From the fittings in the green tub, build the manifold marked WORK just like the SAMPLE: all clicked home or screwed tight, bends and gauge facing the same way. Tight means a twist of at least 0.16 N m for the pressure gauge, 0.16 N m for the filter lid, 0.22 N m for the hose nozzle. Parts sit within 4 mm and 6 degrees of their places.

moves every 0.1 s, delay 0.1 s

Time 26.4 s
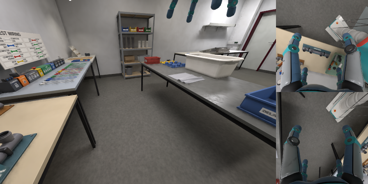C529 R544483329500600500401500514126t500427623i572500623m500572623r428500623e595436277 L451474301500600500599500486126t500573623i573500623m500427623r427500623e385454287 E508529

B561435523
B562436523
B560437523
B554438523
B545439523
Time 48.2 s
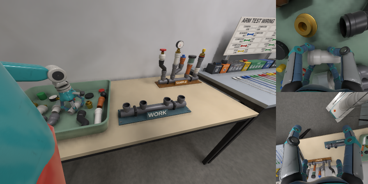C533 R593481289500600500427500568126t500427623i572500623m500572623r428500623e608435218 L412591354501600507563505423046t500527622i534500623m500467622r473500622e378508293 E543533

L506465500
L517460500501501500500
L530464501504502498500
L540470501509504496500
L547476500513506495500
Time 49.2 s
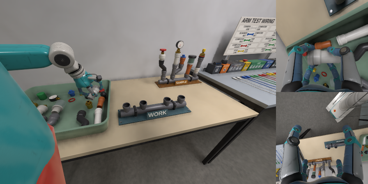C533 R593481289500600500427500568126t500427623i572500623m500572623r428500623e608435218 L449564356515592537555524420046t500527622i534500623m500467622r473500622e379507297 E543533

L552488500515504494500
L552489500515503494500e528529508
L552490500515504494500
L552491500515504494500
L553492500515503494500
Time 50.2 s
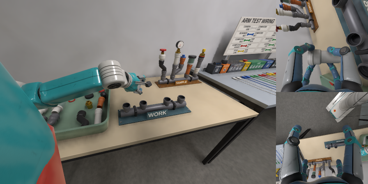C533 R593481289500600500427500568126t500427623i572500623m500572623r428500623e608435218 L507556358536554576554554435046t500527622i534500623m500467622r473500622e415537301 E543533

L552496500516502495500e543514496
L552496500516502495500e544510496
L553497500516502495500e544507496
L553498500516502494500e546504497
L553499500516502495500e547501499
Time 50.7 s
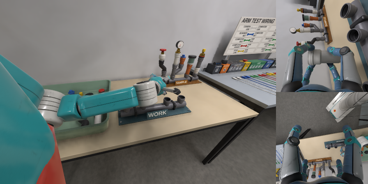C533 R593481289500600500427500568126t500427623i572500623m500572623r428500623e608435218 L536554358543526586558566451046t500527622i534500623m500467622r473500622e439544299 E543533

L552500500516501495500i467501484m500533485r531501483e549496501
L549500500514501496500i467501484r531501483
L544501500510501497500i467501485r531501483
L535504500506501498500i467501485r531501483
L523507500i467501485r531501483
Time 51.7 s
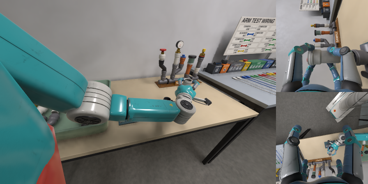C533 R593481289500600500427500568126t500427623i572500623m500572623r428500623e608435218 L568558359546500589562571467046t500527622i534500622m500467622r473500622e474538299 E543533

Li467502485r531502483
Li467502485r531502483
L499499500i467502485r531502483
L499502500i467502485r531502483
L499503500i467502485r531502483
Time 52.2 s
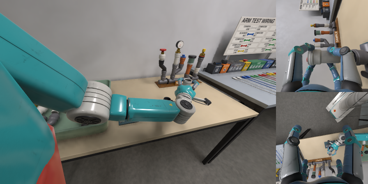C533 R593481289500600500427500568126t500427623i572500623m500572623r428500623e608435218 L568558359546501589562571467046t500527622i534500622m500467622r473500622e474538299 E543533

L499503499i467502485r531502483
L498503500i467502485r531502483
L498503500i467502485r531502483
L498503500i467502485r531502483
L499504500i467502484m499533485r531502483
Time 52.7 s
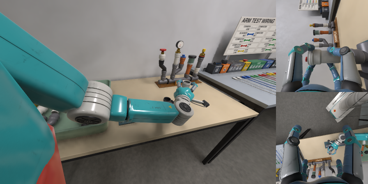C533 R593481289500600500427500568126t500427623i572500623m500572623r428500623e608435218 L567561359546501589562571467046t500527622i534500622m500467622r473500622e475538299 E543533

L499504500i467502484m499533485r531502483
L500503499i467502485m499533485r531502483
L500503499i467502485m499533485r531502483
L500503500i467502484m499533485r531502482
L499504500i467502484m499533485r531502482
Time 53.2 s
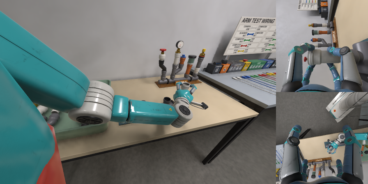C533 R593481289500600500427500568126t500427623i572500623m500572623r428500623e608435218 L567564359546501589562571467046t500527622i534500622m500467622r473500622e476538299 E543533

L499503499i467502484m499533485r531502483
L499503499i467502484m499533485r531502483
L500503499i467502484m499533485r531502483
L500504499i467502484m499533485r531502483
L500504500i467502484m499533485r531502483
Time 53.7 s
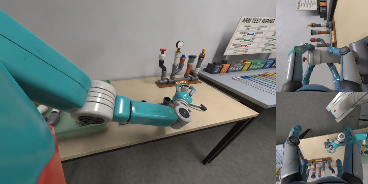C533 R593481289500600500427500568126t500427623i572500623m500572623r428500623e608435218 L567567359546501589562571467046t500527622i534500622m500467622r474500622e477537299 E543533

L499503500i467502484m499533485r531502483
L499503499i467503484m499533485r531502483
L499502499i467503484m499533485r531502483
Li467503484m499533485r531502483
Li467503484m499533485r531503483
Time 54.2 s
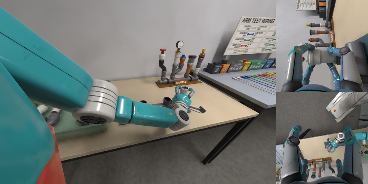C533 R593481289500600500427500568126t500427623i572500623m500572623r428500623e608435218 L567570359546501589562571467046t500527622i534500622m500467622r474500622e479536298 E543533

Li467503484m499533485r531503483
Li467503484m499533485r531503483
Lt500488495i482502494m500518494r517502493
Lt500501500i499500500m500501500r501500500
Lt500501500i501500500m500499500r499500500
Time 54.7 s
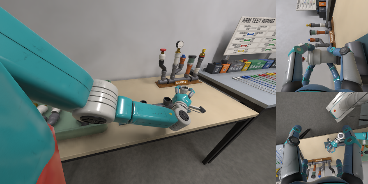C533 R593481289500600500427500568126t500427623i572500623m500572623r428500623e608435218 L567569359546501589562571467049t500528622i535500623m500466623r472500622e479536298 E543533

Lt500502500i502500500m500498500r498500500
Lt500503500i503500500m500497500r497500500
Lt500509500i507500500m500493500r490500500
L500498500t500513500i510500500m500490500r486500500
Lt500509500i507500500m500493500r490500500
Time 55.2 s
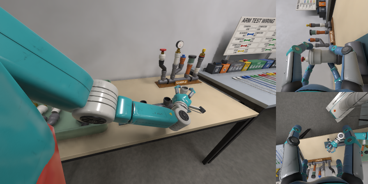C533 R593481289500600500427500568126t500427623i572500623m500572623r428500623e608435218 L567570359546501589562571467061t500535623i540500623m500461623r466500623e479536298 E543533

Li501500500m500499500
Li497500500
L499496499
L499492499
L499491500
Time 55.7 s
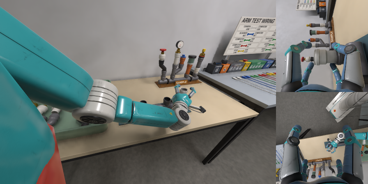C533 R593481289500600500427500568126t500427623i572500623m500572623r428500623e608435218 L567569359546501589562571467071t500542623i543500623m500458623r458500623e479536298 E543533

hold
hold
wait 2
L500498498t500496500i496500500m500504500r504500500
Lt500488500i488500500m500512500r512500500
Li488500500m500512500
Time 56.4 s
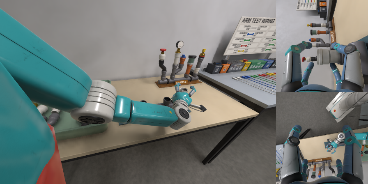C533 R593481289500600500427500568126t500427623i572500623m500572623r428500623e608435218 L567567359546501589562571467069t500541623i541500623m500459623r459500623e478537299 E543533

L499499499t500489500i488500500m500512500r511500500
L499500499t500497499i495500499m500505499r505500499
L499501499t500485495i479500492m500521492r521500492
L500502499t500474487i464500479m500536479r537500479
L500503499t500467480i459500470m500540470r543500469
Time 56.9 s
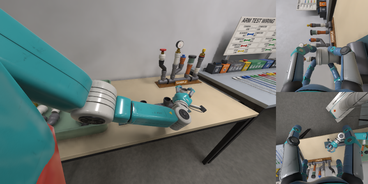C533 R593481289500600500427500568126t500427623i572500623m500572623r428500623e608435218 L567568359546500589562571467041t500528622i526500622m500474622r471500622e478537298 E543533

Li463500472m500537472r543500469
L499503498
L499501498t500470481
L499499498
L499498497
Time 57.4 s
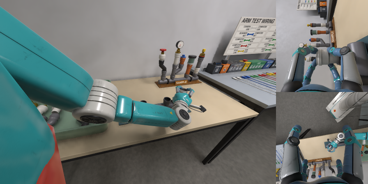C533 R593481289500600500427500568126t500427623i572500623m500572623r428500623e608435218 L568568359546500589562571468036t500526621i523500621m500477621r473500622e479536299 E543533

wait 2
Lt500476488i470501482m499530482r535501480
Lt500491497i489500496m500511496r513500496
Lt500501500i501500500m500499500r499500500
L499498497t500502500i502500500m500498500r499500500
L499498497t500502500i503500500m500496500r498500500
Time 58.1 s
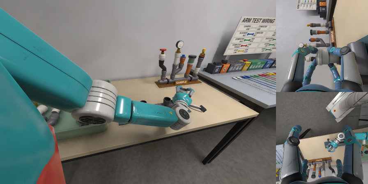C533 R593481289500600500427500568126t500427623i572500623m500572623r428500623e608435218 L567568359546501589562571468037t500528622i524500622m500477621r471500622e478537298 E543533

L498498495t500503500i503500500m500496500r498500500
L493498485t500511501i514500501m500485501r490500500
L487498475500499501500t500510501i514500501r489500500
L480497468497495502500i511500501m500489501r492500500
L474496466493491503500r497500500
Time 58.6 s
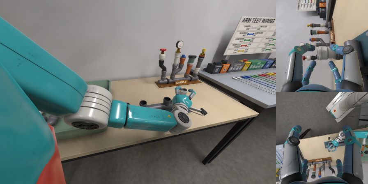C533 R593481289500600500427500568126t500427623i572500623m500572623r428500623e608435218 L563568352545502589562572468063t500539623i537500623m500463622r460500623e471542293 E543533

L468494470491487503500
L464493477491485503500
L459493483491484503500e482509476
L456494487491484502500
L453494490491484501500
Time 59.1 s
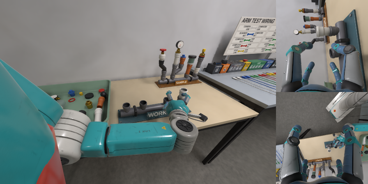C533 R593481289500600500427500568126t500427623i572500623m500572623r428500623e608435218 L546566339523518595565570471067t500540623i540500623m500460623r459500623e462547281 E543533

L451494492492484500500
L449494494493484499500
L449495495493484498500
L449495495493484498500e479502483
L449496496493485497500
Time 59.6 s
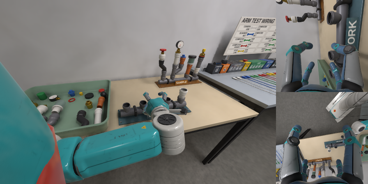C533 R593481289500600500427500568126t500427623i572500623m500572623r428500623e608435218 L519565335496534594572566480067t500540623i540500623m500460623r459500623e451550268 E543533

L448497497494486497500
L448497496494486496500
L448497496494486495500
L449497496494487495500
L448498496495487495500e475495485
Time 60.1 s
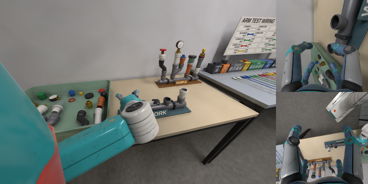C533 R593481289500600500427500568126t500427623i572500623m500572623r428500623e608435218 L491564333475546585580559492067t500540623i540500623m500460623r459500623e438550259 E543533

L448499496495487494500e474494486
L448499496494488494500
L448499496494488494500
L448499495494488493500
L448500494494488492500e475488483
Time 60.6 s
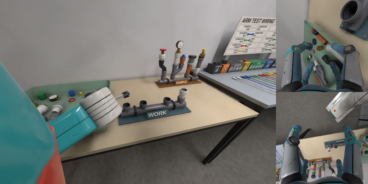C533 R593481289500600500427500568126t500427623i572500623m500572623r428500623e608435218 L462564330462558572587550506067t500540623i540500623m500460623r459500623e425546250 E543533

L448501494494489492500e474487485
L448501495494489492500e476486484
L448501494494489491500e478485484
L449501493494490491500e478484485
L448502493493490491500e478484486
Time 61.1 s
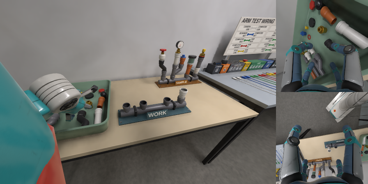C533 R593482289500600500427500568126t500427623i572500623m500572623r428500623e608435218 L431566327459573554591535521067t500540623i540500623m500460623r459500623e409537239 E543533

L448502493493490490500e478483489
L448503493493490489500e478481490
L448504492492490489500e478481492
L448505491491490488500e478481495
L449505491491490487500e478482498
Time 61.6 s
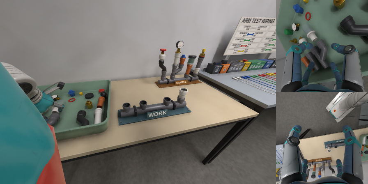C533 R593481289500600500427500568126t500427623i572500623m500572623r428500623e608435218 L405568323465585538592523533067t500540623i540500623m500460623r459500623e400529235 E543533

L452505491491491487500
L455506492491491487500
L460506492490492487500
L465506493490492486500
L474507495490493486500
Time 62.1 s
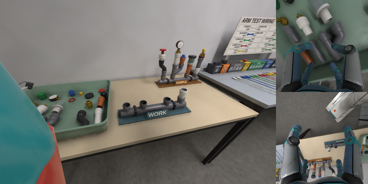C533 R593481289500600500427500568126t500427623i572500623m500572623r428500623e608435218 L381572318482597518588507546067t500540623i540500623m500460623r459500623e389521236 E543533

L482507496490497488500
L491503498493514494500
L497500499497533499500
L500499499499542501500
L501498499500544502500
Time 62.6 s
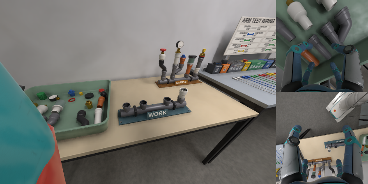C533 R593481289500600500427500568126t500427623i572500623m500572623r428500623e608435218 L373575316499600504598500522067t500540623i540500623m500460623r459500623e380513242 E543533

L500499500500544502500e493490501
L500499500499541502500e499499501
L500498500499530501500e503505501
L500498500500518501500
L500499500500509501500
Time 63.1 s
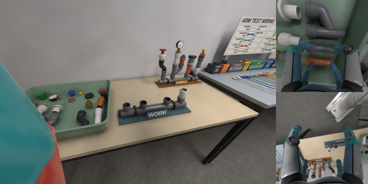C533 R593481289500600500427500568126t500427623i572500623m500572623r428500623e608435218 L373575316499600504590502456067t500540623i540500623m500460623r459500623e379512242 E543533

hold
L500498500500501500500
hold
hold
hold
L496509499
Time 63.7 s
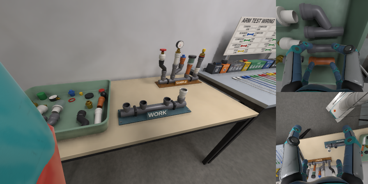C533 R593481289500600500427500568126t500427623i572500623m500572623r428500623e608435218 L373575316499600504587503450067t500540623i540500623m500460623r459500623e379511242 E543533

L493520498
L494527498501500499500
L496527499
L498523499
L500517500
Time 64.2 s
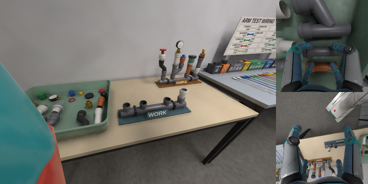C533 R593481289500600500427500568126t500427623i572500623m500572623r428500623e608435218 L371587315500600505587503451067t500540623i540500623m500460623r459500623e382516244 E543533

L500509500
hold
hold
hold
Lt500495500i495500500m500504500r505500500
hold
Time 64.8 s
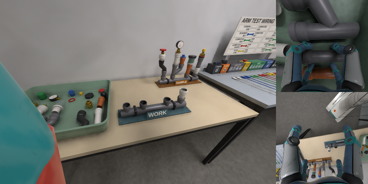C533 R593481289500600500427500568126t500427623i572500623m500572623r428500623e608435218 L371591315500600505587503451067t500540623i540500623m500460623r459500623e383518244 E543533

Lt500495500i495500500m500504500
Lt500495500i495500500m500504500r505500500
Lt500495500i495500500m500504500
Lt500495500i495500500m500504500r504500500
Lt500495500i495500500m500504500r504500500
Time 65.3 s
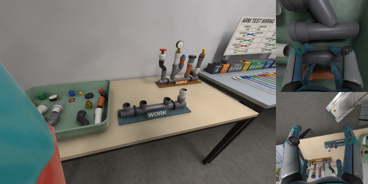C533 R593481289500600500427500568126t500427623i572500623m500572623r428500623e608435218 L371591315500600505587503451053t500532623i533500623m500466623r466500623e383517244 E543533

Lt500495500i495500500m500504500r504500500
Lt500495500i495500500m500504500r504500500
Lt500501500i495500500m500501500r499500500
Lt500495498i492500497m500507498r507500498
Lt500485493i480500491m500521492r521500492
Lt500476488i469500483m500532484r533500484
Lt500476488i468500482m500533483r534500483
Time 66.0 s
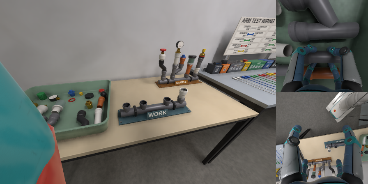C533 R593481289500600500427500568126t500427623i572500623m500572623r428500623e608435218 L371591315500600505587503451042t500526622i526500622m500470622r470500622e383517244 E543533

Lt500478489r532500483
L500491500
L500477500
L506467504
L517465513
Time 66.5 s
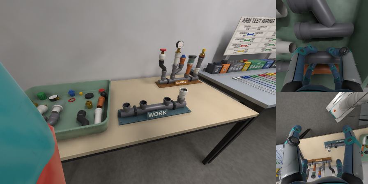C533 R593481289500600500427500568126t500427623i572500623m500572623r428500623e608435218 L372583316500600505587503451040t500525622i525500622m500472622r471500622e381515243 E543533

L529469521
L538475525
L543479526502500501500
L545481525505502501500
L546482523508504501500
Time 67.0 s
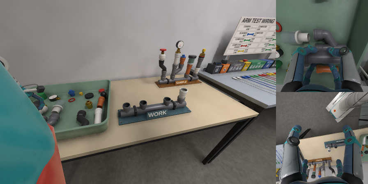C533 R593481289500600500427500568126t500427623i572500623m500572623r428500623e608435218 L389571327498600507587505450040t500525622i525500622m500472622r471500622e380516251 E543533

L546483522510505501500
L547484521511505500500
L548485520511505500500
L549485519511506500500
L549485518511506500500
